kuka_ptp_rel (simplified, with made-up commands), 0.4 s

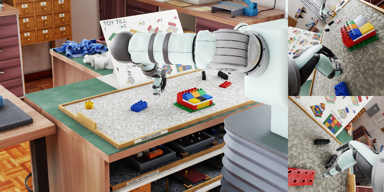R joints 55 60 -53 85 65 -66 68, 612 -317 57, 1 1 -100, 99 -11 1, 54, tips 13 -6 104, 13 84 105, 5 37 62. L joints 80 51 -88 88 108 -38 -8, 537 90 53, 0 0 -100, -43 90 0, 5, tips 15 -25 90, 15 -49 92, 5 -36 55. Torso joints 256. Camera -785 1135 723, 75 -55 -37, -59 -81 1

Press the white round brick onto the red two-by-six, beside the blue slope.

R: PTP_REL {A1 0.37, A2 -2.25, A3 -0.03, A4 -5.41, A5 -1.68, A6 -0.79, A7 3.13}
R: GRIP(53.7)
L: PTP_REL {A1 0.82, A2 -5.72, A3 4.60, A4 0.71, A5 8.67, A6 -9.83, A7 -11.89}
L: GRIP(0.0)
L: SET_middle({middle_x 0.0, middle_y -1.0, middle_z -1.5})
